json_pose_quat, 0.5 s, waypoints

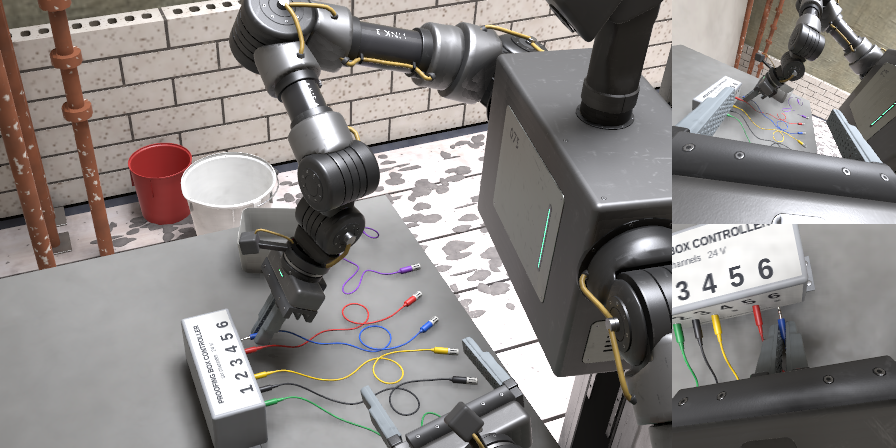R 481 -37 43, 49 10 -87, 20 -98 0, 7. L 329 260 256, 26 -96 -7, -95 -27 18, 110. Camera 512 849 937, -12 -78 -62, -99 15 0
{"right": {"position": [0.481, -0.037, 0.043], "rotation": [0.026, -0.961, -0.097, -0.257], "gripper": 0.007}, "left": {"position": [0.329, 0.260, 0.256], "rotation": [0.463, 0.618, -0.390, 0.501], "gripper": 0.110}}

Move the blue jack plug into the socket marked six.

{"right": {"position": [0.493, -0.035, 0.043], "rotation": [0.030, -0.959, -0.100, -0.264], "gripper": 0.000}}
